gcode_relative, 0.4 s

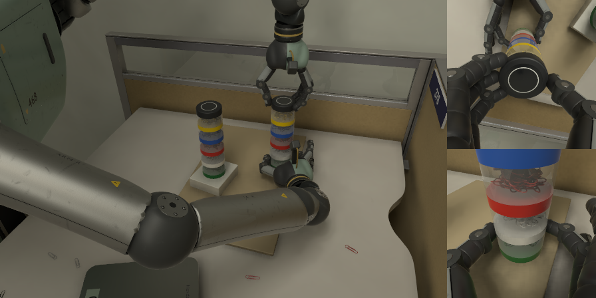R 620 106 39, -7 98 -19, 99 9 7, 51, tips 0 -36 144, 23 78 145, 0 32 146, -23 77 145. L 621 113 201, 1 0 -100, -99 13 -1, 52, tips 0 37 145, 23 -24 146, 0 -33 146, -23 -23 147. Base. Camera 468 -632 609, 0 81 -59, 100 -4 -5

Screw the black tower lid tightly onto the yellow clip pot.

T1 G91 G1 X0.0 Y0.0 Z0.0 A0.0 B0.0 C0.0 S36.1
T2 G91 G1 X-1.1 Y-2.1 Z-0.1 A0.2 B-0.2 C-50.9 S37.6
